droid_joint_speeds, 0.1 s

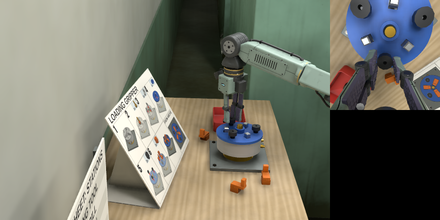R joints -84 114 76 97 -116 -101 -163, 633 245 992, -1 0 -100, 56 83 -1, 26. Torso joints 586. Base. Camera 289 1679 1656, 35 -85 -40, -93 -38 0

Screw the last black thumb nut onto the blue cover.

[0.03, -0.08, -0.06, -0.01, 0.06, -0.09, 0.49, 0.86, 0.000, 0.000, 0.000, 0.00]
